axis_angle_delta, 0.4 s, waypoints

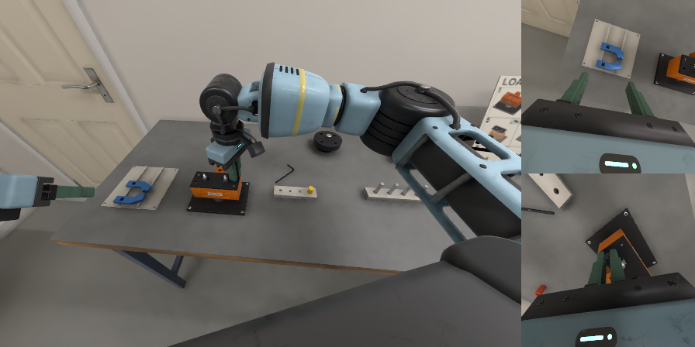R 525 -28 95, 0 0 -100, -74 68 0, 9. L 497 313 158, 57 -15 -81, -26 -97 -1, 66. Base. Head -14 47. Camera 193 -19 445, 66 -16 -73, -24 -97 0

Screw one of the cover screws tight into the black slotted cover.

right rotation: 0.00 0.00 -1.00 46.5; gripper: 0.0
left position: 0.0 0.0 0.0
base: 0.0 0.0 0.0
head: 0.1 -0.1
